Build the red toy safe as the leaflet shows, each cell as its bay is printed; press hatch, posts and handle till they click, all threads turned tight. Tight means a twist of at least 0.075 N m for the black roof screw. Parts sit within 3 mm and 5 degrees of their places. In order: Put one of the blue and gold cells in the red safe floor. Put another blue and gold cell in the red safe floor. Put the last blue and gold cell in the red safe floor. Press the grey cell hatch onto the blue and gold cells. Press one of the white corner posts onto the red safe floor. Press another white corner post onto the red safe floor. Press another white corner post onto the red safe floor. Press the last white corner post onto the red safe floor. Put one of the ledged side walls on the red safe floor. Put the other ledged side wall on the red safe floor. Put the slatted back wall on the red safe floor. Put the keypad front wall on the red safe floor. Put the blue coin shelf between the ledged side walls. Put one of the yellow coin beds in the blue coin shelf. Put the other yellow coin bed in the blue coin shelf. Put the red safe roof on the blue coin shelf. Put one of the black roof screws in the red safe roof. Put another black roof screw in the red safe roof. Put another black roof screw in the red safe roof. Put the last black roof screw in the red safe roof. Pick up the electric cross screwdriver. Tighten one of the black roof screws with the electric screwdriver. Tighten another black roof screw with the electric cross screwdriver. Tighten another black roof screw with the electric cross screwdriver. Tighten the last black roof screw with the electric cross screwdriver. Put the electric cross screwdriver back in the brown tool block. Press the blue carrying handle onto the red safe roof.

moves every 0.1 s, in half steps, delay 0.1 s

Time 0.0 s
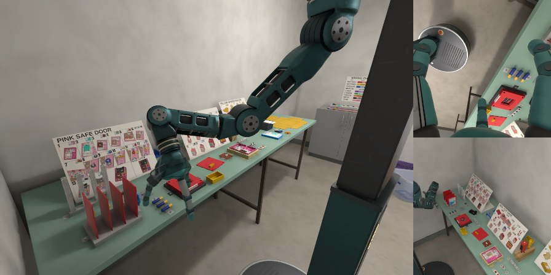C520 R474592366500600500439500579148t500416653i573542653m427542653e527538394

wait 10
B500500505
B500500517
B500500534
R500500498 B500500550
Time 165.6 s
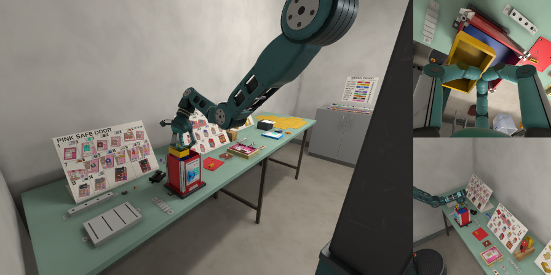C520 R471588449504600503569495572002t500489637i507504636m493504636e518536406

R501526502
R500526500
R500528500
R500528500
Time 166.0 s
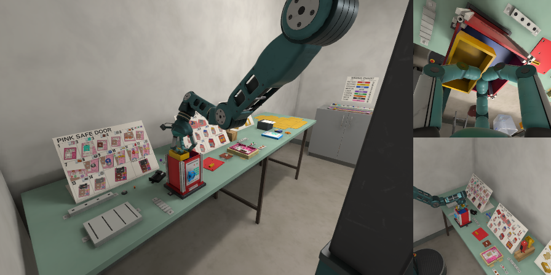C520 R472593450504600503569495572002t500489637i507504636m493504636e518537406

R500518500
hold
hold
hold
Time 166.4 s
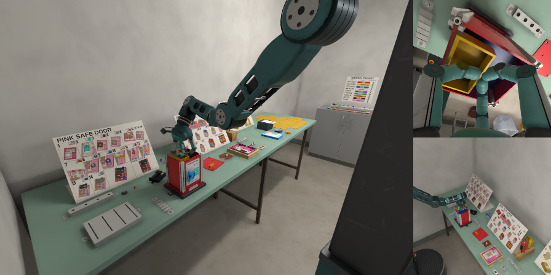C520 R471597450504600503569495572002t500489637i507504636m493504636e518537406

R500500500500500502500
R502500500t500506496i494497495m506497495
R501498502t500502499i498499499m502499499
R500496500t500499500i501500500m499500500
R500496500i501501500m499501500
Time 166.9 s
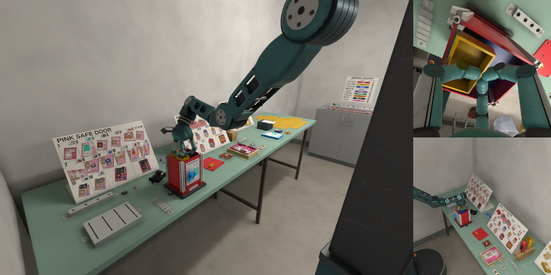C520 R472597450503600503569496572002t500488637i507504636m493504636e518537406

Rt500498500i502501500m498501500
Rt500498500i502501500m498501500
Rt500496500i504502500m496502500
R500496500t500497499
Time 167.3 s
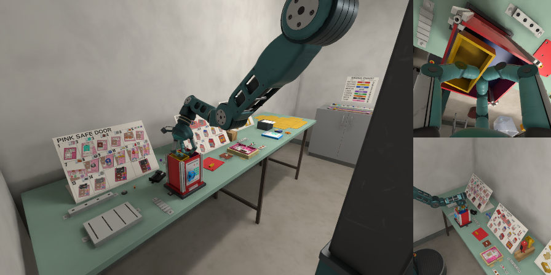C520 R472596450503600503569496572006t500486637i509505637m491505636e518537406

R500490500t500499499i504502500m497502500
R500480500t500501499
R500474500
R500480500
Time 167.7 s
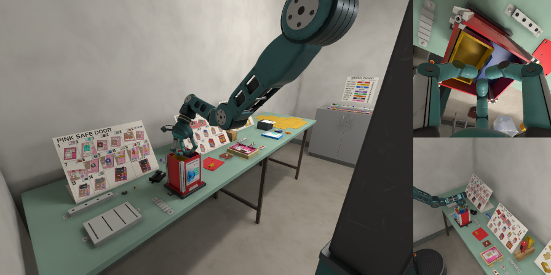C520 R472594450503600503569496572014t500483637i513507636m488507636e518537406

hold
hold
hold
R500486502
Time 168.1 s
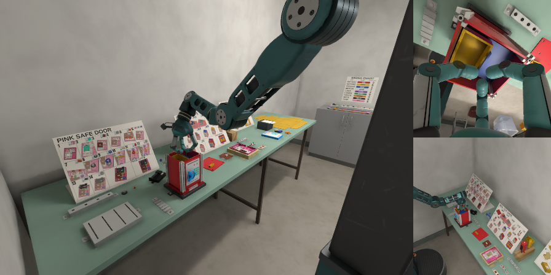C520 R472592450503600503569496572014t500484636i513508637m487507636e518537406

R500470502
R500464500
R500468498
R500480498
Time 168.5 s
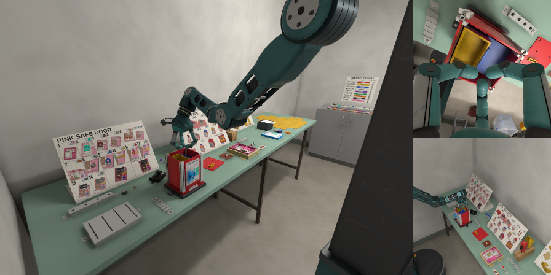C520 R472586450503600503569496572014t500484636i513508637m487507636e518536406

R500492500
hold
hold
Rt500500501m499501501
Rt500492507i507504507m492504507
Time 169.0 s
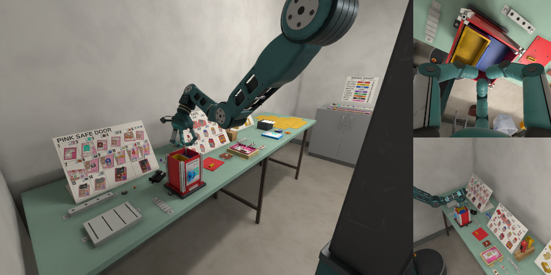C520 R472584450503600503569496572014t500484636i513508637m487507636e518536406

Rt500474516i525515517m474515517
Rt500450517i545526518m455526518
Rt500446510i547527510m453527510
Rt500456500i538522499m462522500
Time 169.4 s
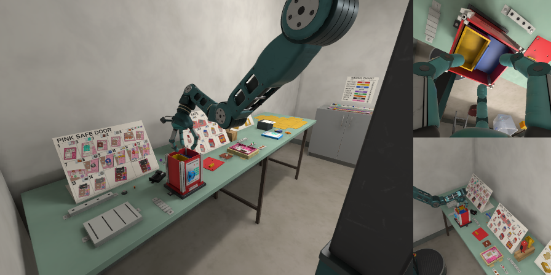C520 R472584450503600503569496572086t500449655i544525655m456525655e518536406

Rt500477497i521512496
hold
hold
hold
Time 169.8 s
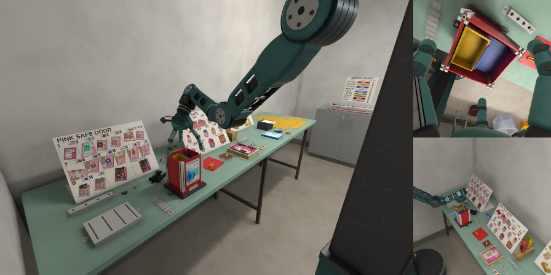C520 R472584450503600503569496572148t500416653i572542653m428542653e518536406

R495500495498500501500t500511500i496498500m504498500
R490500489t500508500
R487500486498500501500t500505500i496498500m504498500
R487500486498500501500t500501500i496498500m504498500
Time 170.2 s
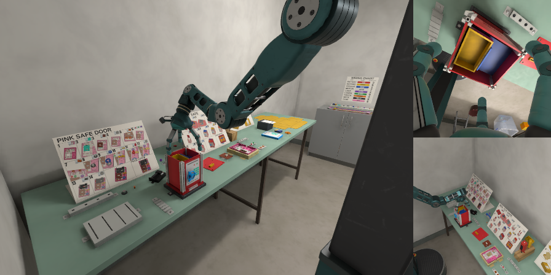C520 R470584448502600502569497572140t500424653i569540653m431540653e518536406

R487500486497500503500t500501500i496498500m504498500
R489500487i496498500m504498500
R494500490498500501500t500502500i496498500m503498500
Rt500502500i496498500m503498500
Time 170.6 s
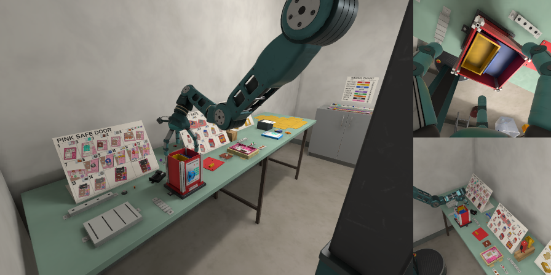C520 R468584446500600500569500572132t500425653i564537653m436537653e517537405

R500500500t500503500i497498500m503498500
Rt500503500i497498500m503498500
Rt500503500i496498500m503498500
Rt500503500m503498500
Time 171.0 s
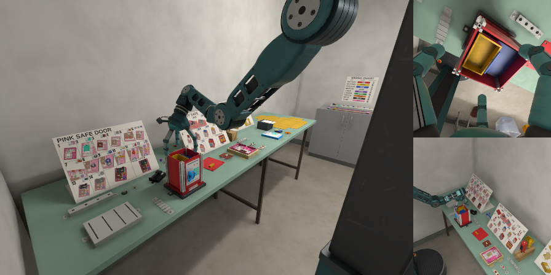C520 R468584445500600499569500572124t500429653i560535653m439535653e517537405

Rt500503500i496498500m503498500
Rt500503500i496498500m503498500
Rt500503500i496498500m503498500
Rt500503500i496498500m504498500
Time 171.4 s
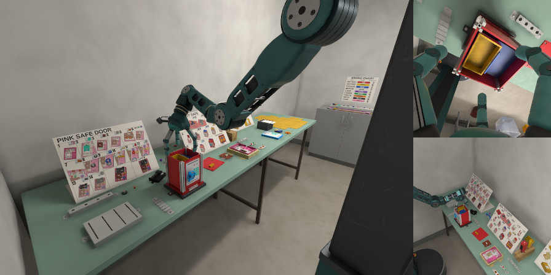C520 R468584445500600499569500572116t500432653i556532653m443533653e517537405

Rt500503500i496498500m504498500
Rt500503500i496498500m504498500
Rt500503500i496498500m504498500
Rt500504500i496498500m504498500
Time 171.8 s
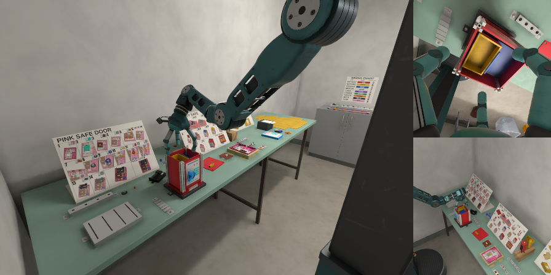C520 R468584445500600499569500572108t500436653i552530653m446531653e517537405

Ri496498500m504498500
Rt500504500i496498500m504498500
Rt500504500i496498500m504498500
Rt500504500i496498500m504498500
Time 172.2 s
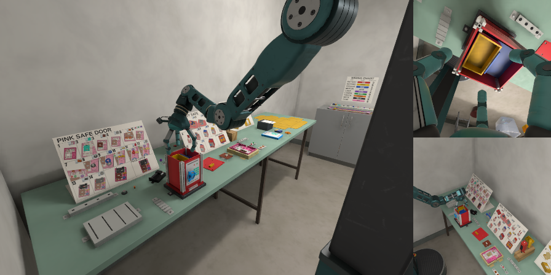C520 R468584445500600499569500572097t500440653i548527653m451528653e517537405

Rt500504500i496498500m504498500
Ri496498500m504498500
Rt500503500i496498500m504498500
Rt500504500i496498500m504498500
Rt500504500i496497500m504498500
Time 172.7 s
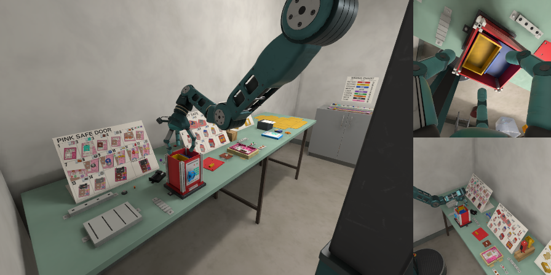C520 R468584445500600499569500572088t500445653i543525653m455526653e517537405

Rt500504500i496497500m504497500
Rt500505500i496497500m504497500
Rt500505500i496497500m504497500
Rt500505500i495497500m505497500
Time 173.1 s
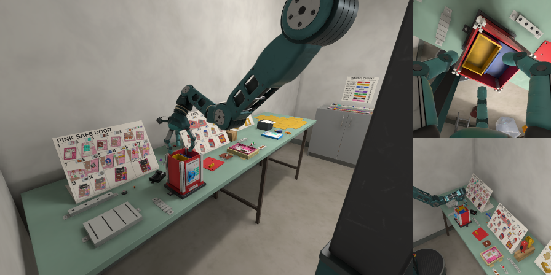C520 R468584445500600499569500572077t500450653i538522653m460523653e517537405

Rt500505500i495497500m505497500
Rt500506500i495497500m505497500
Rt500506500i495497500m505497500
Rt500506500i495497500m505497500
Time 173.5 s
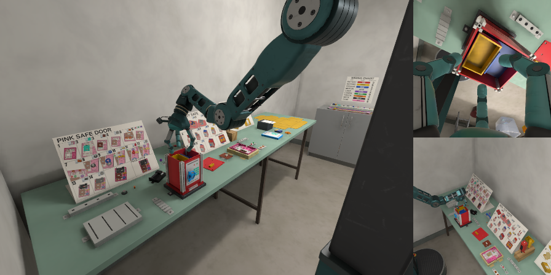C520 R468584445500600499569500572066t500456653i534519653m465520653e517537405

Rt500506500i495497500m505497500
Rt500506500i495497500m505497500
Rt500506500i495497500m505497500
Rt500506500i495497500m505497500
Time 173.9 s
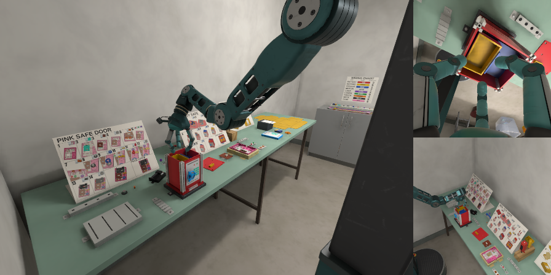C520 R468584445500600499569500572050t500464653i527516653m471516653e517537405

Rt500506500i495497500m505497500
Rt500506500i495497500m505497500
Rt500506500i495497500m505497500
Rt500506500i495497500m505497500
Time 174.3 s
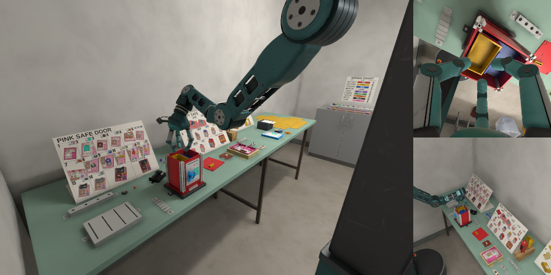C520 R468584445500600499569500572036t500471653i521512653m477513653e517537405

Rt500506500i495497500m505497500
Rt500506500i495497500m505497500
Rt500506500i495497500m505497500
Rt500506500i495497500m505497500
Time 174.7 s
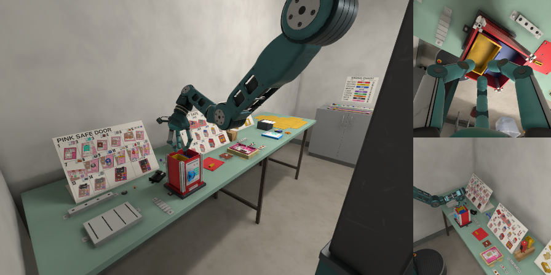C520 R468584445500600499569500572023t500479653i516509653m483510653e517537405

Rt500506500i495497500m505497500
Rt500506499m505497499
Rt500502499i497498499m503498499
Rt500505497i493496496m507496496
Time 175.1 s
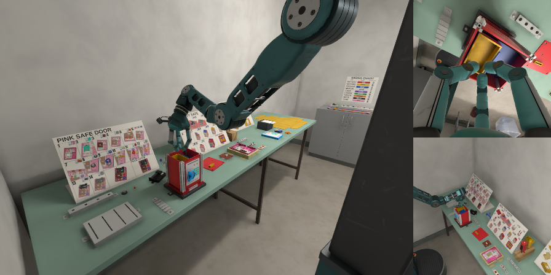C520 R468584445500600499569500572009t500486653i510506653m488507653e517537405

Rt500501500i498499499m501499500
Rt500504498i495497497m505497497
Rt500506497i491495495m508495495
Rt500509496i488493493m512493493
Rt500506498i491495495m508495496
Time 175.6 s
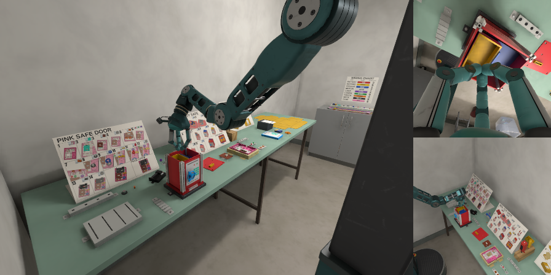C520 R468584445500600499569500572000t500491650i506503651m493504650e517537405

R500508500t500499501i499499500m501500500
R500526500t500497502i504502502m497502502
R500540500502500500500
R500546500t500500501
R500540500i501500500m500500501
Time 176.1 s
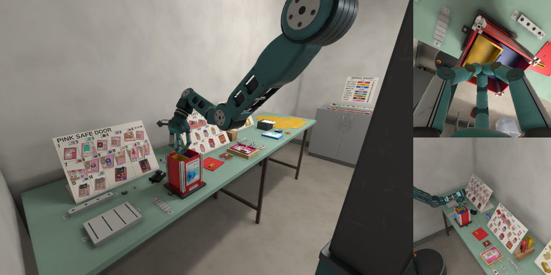C520 R468589446500600500569500572004t500489652i508505652m491505652e517537404

R500528500
R500518500
R498512500
R497506497
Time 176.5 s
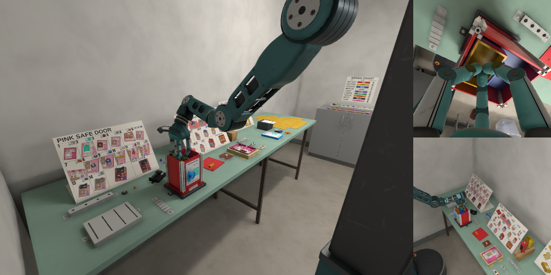C520 R468595446500600500569500572004t500490652i509505652m491505653e517538404

R495502495
hold
R497500497
hold
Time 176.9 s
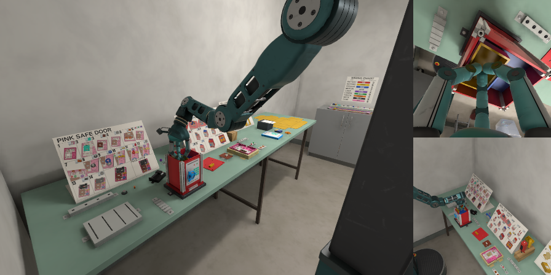C520 R467596445500600500569500572004t500490652i509505652m491505653e517538403

R502498500
R503492503
R505482505
R503470505
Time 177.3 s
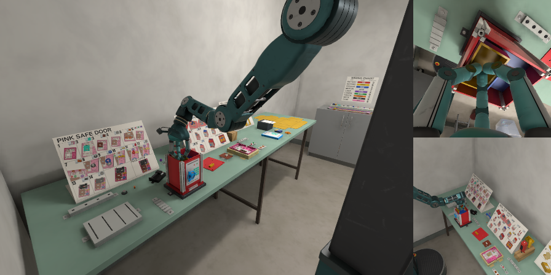C520 R467596445500600500569500572004t500490652i509505652m491505653e517538403

R501460502
R500464500
hold
R500496498
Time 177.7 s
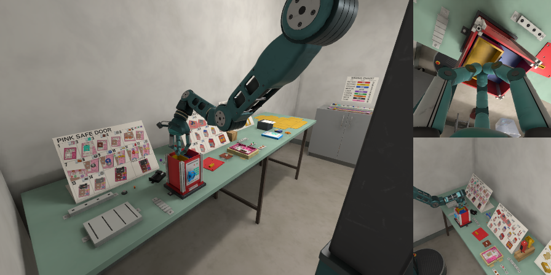C520 R468589445500600500569500572004t500490652i509505652m491505653e517538404

hold
hold
R500496500
R500492500
hold
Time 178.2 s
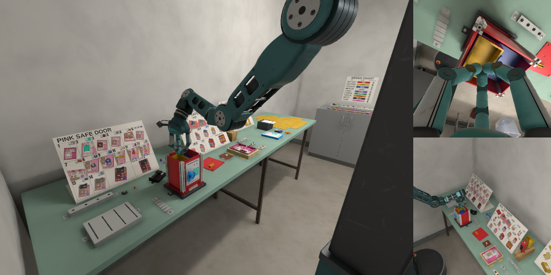C520 R468588445500600500569500572004t500490652i509505652m491505653e517538404

hold
hold
Rt500496502i503502502m497502501
Rt500478506i519511506m481511505
Rt500455507i542524507m464521507
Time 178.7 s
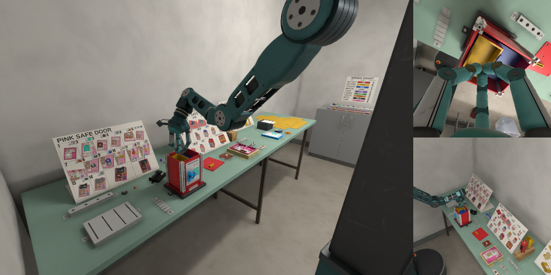C520 R468587445500600500569500572004t500490653i509505652m491505653e517537404

Rt500445502i547527502m452528502
Rt500449495i545526495m453527495
Rt500471494i531518492m468519493
Rt500485495m481511494
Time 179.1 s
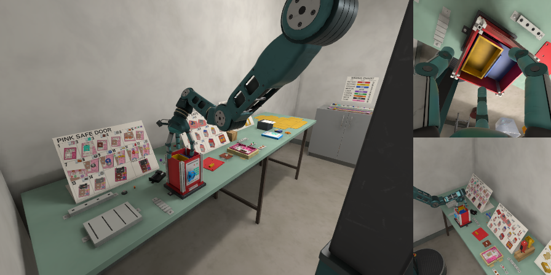C520 R468587445500600500569500572112t500433658i555532658m446531658e517537404

Rt500493498i508505497
Rt500496499
hold
Rt500498499
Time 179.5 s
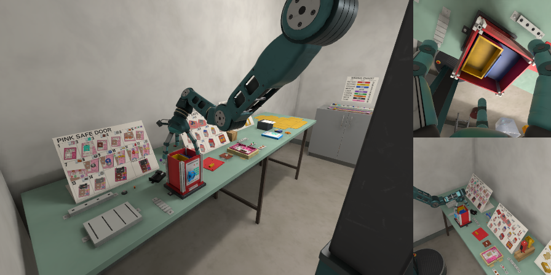C520 R468587445500600500569500572148t500417653i573542652m427542653e517537404

R501486494503504505500t500510499i495497500m505497500
R506462483507512512500t500512500i490494500m510494500
R510436467512518519500t500511500i490494500m510494500
R515416456513524524500t500507500i490494500m509495500
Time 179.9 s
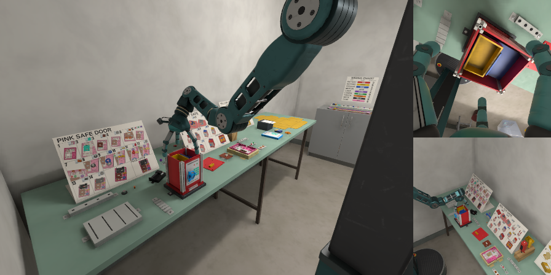C520 R468584444496600503572501570138t500425653i568539653m432539653e519540401

R517400449514526528500t500505500i490494500m509495500
R520390445513526530500t500505500i490494500m510495500
R521390448513522530500t500505500i490494500m509495500
R519408457511516523500t500506500i490494500m509495500
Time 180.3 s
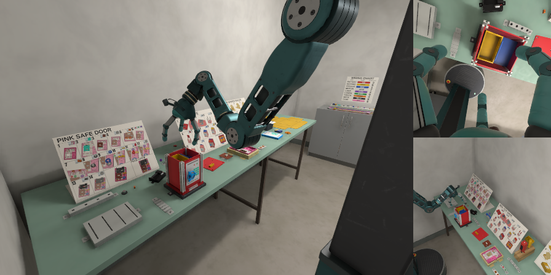C520 R471563434478596515582510557114t500433653i555532653m444532653e527549391

R513434470507508514500t500507500i490494500m510494500
R508464483502504507500t500508500i490494500m510494500
Rt500508500i490494497m510494500
Rt500509499i490494492m510494494
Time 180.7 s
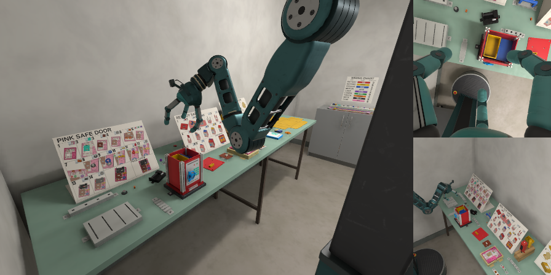C520 R474548428468592523584517551091t500441653i544525653m455526653e529551389

Rt500508500i490494488m510494490
Rt500509500i489494487m510494486
Rt500512494i490494491m510494489 B500500498
Rt500512490i491495495m510494493 B500500492
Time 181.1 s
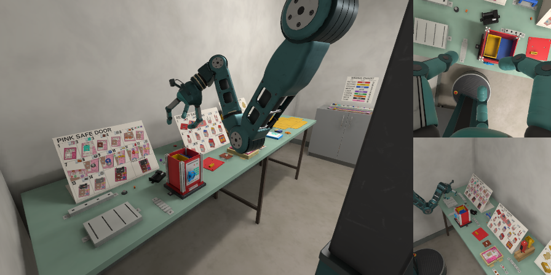C520 R474549428468592523585517551064t500451653i530517641m468518644e529551389

Rt500512487i492495498m509495497 B500500484
Rt500512489i490494499m508495499 B500500475
Rt500510493i496497500m507496499 B500500467
R501500502t500507497i496498500 B500500459
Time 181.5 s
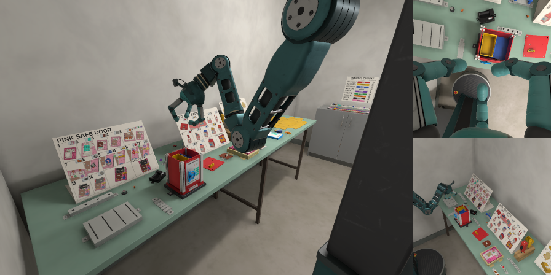C520 R477549431469592524587517547037t500467640i520511636m479512637e531551391

Rt500505499i497498500m505497500 B500500453
Rt500505500 B500500446
Rt500505500 B500500440
Rt500506500 B500500434
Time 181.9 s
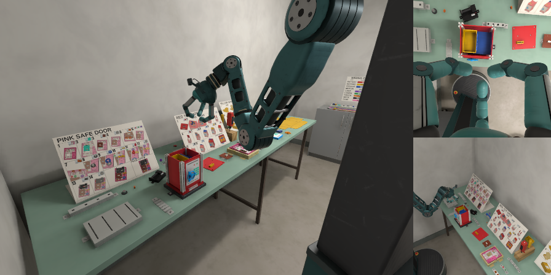C520 R490549442472592528592517535023t500475637i515509636m485509637e538551394

R502500500t500505500 B500500429
Rt500505500 B500500424
Rt500501499i497499499m502499499 B500500421
Rt500503498i495497497m505497497 B500500418
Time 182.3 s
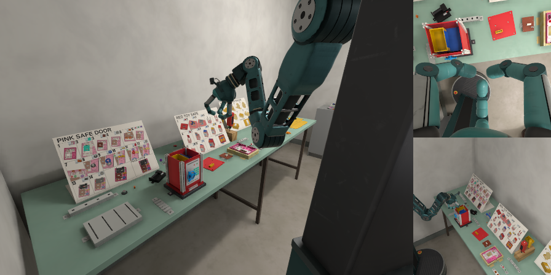C520 R513549454478592533597517515017t500482637i514508636m486508637e550551398

Rt500501500i500500501m499500500 B500500416
Ri502501501 B500500414
B500500414
Rm499501501 B500500414
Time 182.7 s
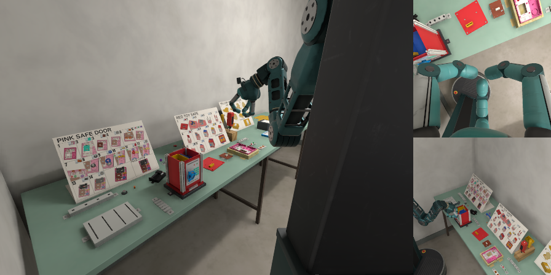C520 R542549463487592537598517491014t500484636i512507636m487507636e565551399

B500500415
B500500417
B500500419
B500500423
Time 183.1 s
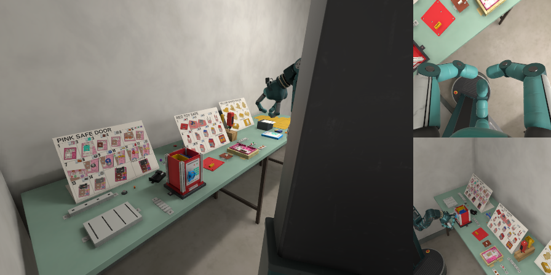C520 R573549464497592539593517467016t500484636i514508637m486508637e579551397

B500500427
B500500432
B500500438
B500500444
